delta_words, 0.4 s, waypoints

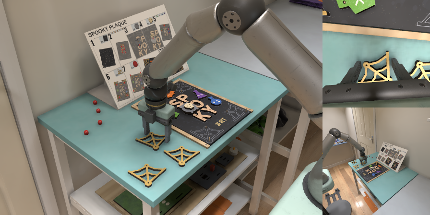R -23 724 905, 0 100 0, 84 -1 -54, 71. Base. Camera 1537, -1 56 83, 100 1 0

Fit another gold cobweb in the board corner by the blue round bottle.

R up 1 close 20
